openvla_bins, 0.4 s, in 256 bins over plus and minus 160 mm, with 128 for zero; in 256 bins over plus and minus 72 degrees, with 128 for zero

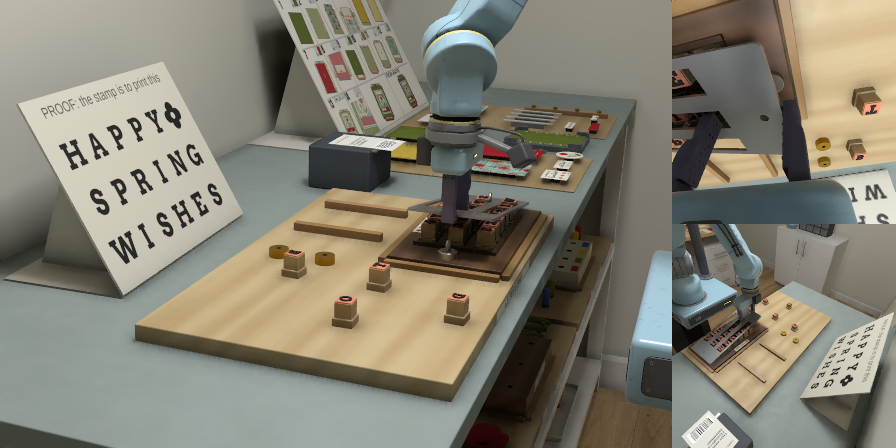R 143 -15 1248, -3 96 27, -36 24 -90, 58. Camera 1287, 2 -95 -31

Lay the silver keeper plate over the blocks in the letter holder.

127 128 127 162 133 116 171
